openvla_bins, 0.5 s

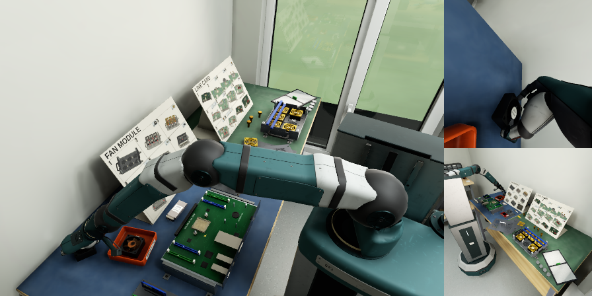R -439 310 923, -21 40 89, -91 25 -32, 44, tips 14 6 124, 15 87 125, 6 44 74. Base. Camera 832, 0 -79 -62

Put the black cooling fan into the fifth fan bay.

128 128 128 128 128 128 64 129 133 128 128 121 128 128 128 127 128 128 128
